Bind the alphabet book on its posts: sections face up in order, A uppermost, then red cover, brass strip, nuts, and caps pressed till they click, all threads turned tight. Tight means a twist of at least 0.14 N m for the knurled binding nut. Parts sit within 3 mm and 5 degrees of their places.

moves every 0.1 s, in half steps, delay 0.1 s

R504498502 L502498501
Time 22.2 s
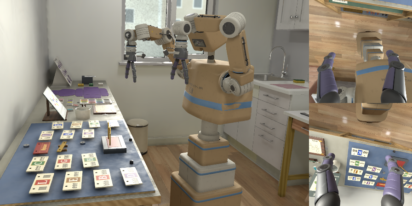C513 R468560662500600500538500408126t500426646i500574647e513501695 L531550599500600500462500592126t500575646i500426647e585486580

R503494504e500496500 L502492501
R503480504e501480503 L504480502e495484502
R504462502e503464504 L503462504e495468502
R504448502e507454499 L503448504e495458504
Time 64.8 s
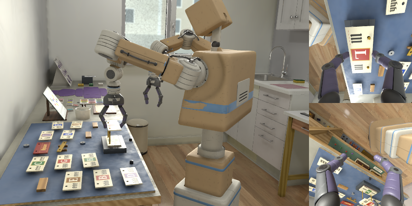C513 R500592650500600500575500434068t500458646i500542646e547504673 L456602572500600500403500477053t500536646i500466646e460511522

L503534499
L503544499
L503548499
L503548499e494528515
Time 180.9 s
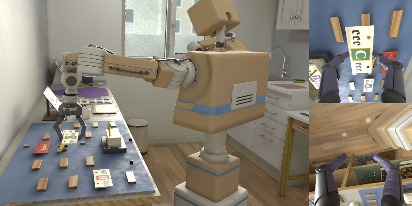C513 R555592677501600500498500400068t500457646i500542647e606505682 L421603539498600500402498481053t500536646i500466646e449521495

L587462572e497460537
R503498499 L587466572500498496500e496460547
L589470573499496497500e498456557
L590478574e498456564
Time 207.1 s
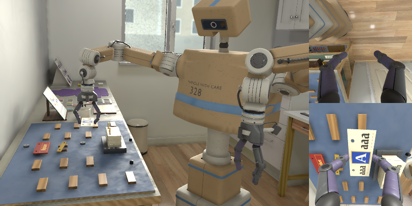C513 R428601587498600500598502520053t500465646i500535646e454519631 L567592442500600500524500403068t500543646i500458647e618505436

R595462464e505464487
R597472464502498496500e504460479
R600484464501496498500e499468470
R595500464e494478463
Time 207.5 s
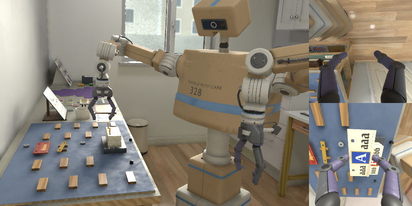C513 R447594579498600501598502521053t500465646i500535646e455512628 L567592442500600500524500403068t500543646i500458647e618506436

R581508470500498496500e492484462
R557508480
R535504489
R517502498
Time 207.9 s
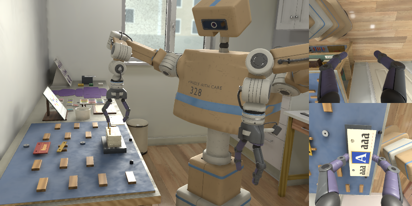C513 R461596573499600501597501523053t500465646i500535646e454509622 L567593442500600500524500403068t500543646i500458647e618506436

R506500501
hold
hold
hold
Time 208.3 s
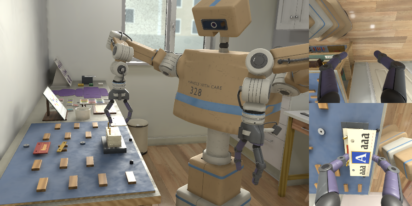C513 R462596573500600501597500522053t500465646i500535646e454510622 L567592442500600500524500403068t500543646i500458647e618506436

hold
R501498503
hold
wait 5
R490502497
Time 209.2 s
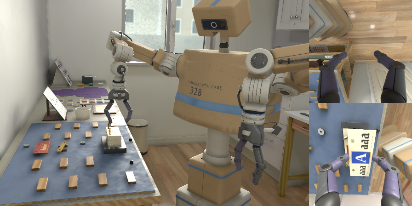C513 R462596573500600501597500522053t500465646i500535646e454510622 L567592442500600500524500403068t500543646i500458647e618506436

R478508495
R475514496500498500500
R477516497
R487516498
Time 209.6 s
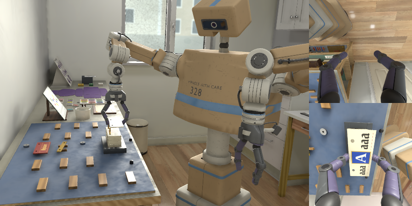C513 R457599572500600501597499523053t500465646i500535646e453512621 L567592442500600500524500403068t500543646i500458647e618506436

R498514499
R502508501499500502500
hold
R504498502
